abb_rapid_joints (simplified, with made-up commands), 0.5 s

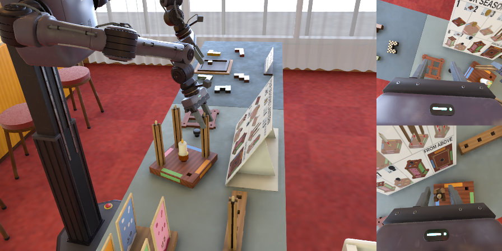R joints 81 -5 -113 65 -65 -26 -2, 558 37 996, 43 -12 -90, -28 -96 0, 45. L joints 87 78 -95 125 -67 -31 -34, 473 323 1134, 49 12 -87, 24 -97 0, 58. Torso joints 929. Base. Camera 828 -1044 1694, -25 80 -54, 96 27 -6
T_ROB_R: MoveAbsJ [80.8,-4.7,-112.8,65.3,-65.1,-25.9,-2.1], v10, fine, tool0;
T_ROB_R: g_MoveTo 45.5;
T_ROB_L: MoveAbsJ [86.6,77.6,-95.2,125.3,-66.8,-31.3,-34.3], v10, fine, tool0;
T_ROB_L: g_MoveTo 57.6;
Set_torso [929.5];
Set_base [0.0,0.0,0.0];

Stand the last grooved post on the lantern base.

T_ROB_R: MoveAbsJ [89.0,-1.1,-108.8,73.8,-72.2,-21.9,1.7], v150, fine, tool0;
T_ROB_L: MoveAbsJ [87.0,77.6,-94.9,125.5,-67.6,-30.9,-33.9], v10, fine, tool0;
Set_torso [925.8];
